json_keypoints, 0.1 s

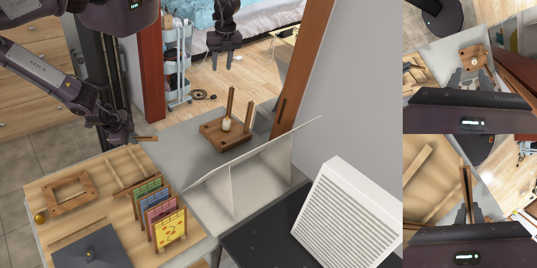R 268 -265 83, 11 51 -85, -48 78 40, 15. L 451 24 296, 1 0 -100, 75 66 0, 41. Base. Camera 826 -838 814, -34 66 -67, 87 49 4
{"right": {"points": [255.0, -326.3, 185.4, 276.6, -278.7, 75.9, 259.6, -251.3, 90.1]}, "left": {"points": [450.6, 24.3, 415.6, 474.1, 44.1, 295.7, 428.6, 4.2, 295.5]}, "base": [0.0, 0.0, 0.000]}

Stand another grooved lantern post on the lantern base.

{"right": {"points": [275.9, -313.3, 188.7, 289.0, -250.3, 86.9, 284.8, -234.4, 98.2]}, "left": {"points": [431.1, -25.9, 436.9, 457.8, -12.9, 316.8, 403.4, -39.3, 317.1]}}
